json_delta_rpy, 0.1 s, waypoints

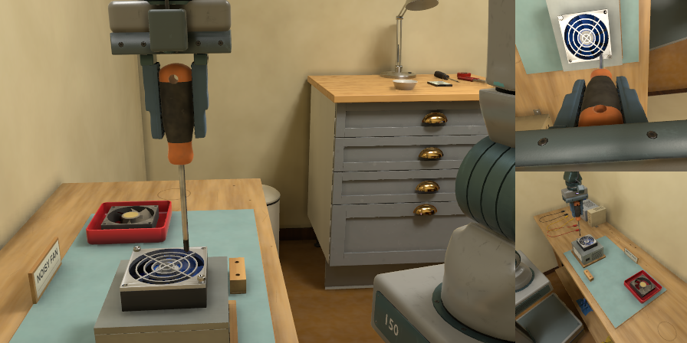R 441 -68 297, -1 0 -100, -97 24 1, 32. Camera 504 438 408, -27 -91 -30, -96 28 0

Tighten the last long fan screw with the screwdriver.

{"arm": {"position": {"x": -9.9, "y": 16.8, "z": -1.8}, "rotation": {"roll": 0.3, "pitch": -0.2, "yaw": 26.6}, "grip": 0.20}}
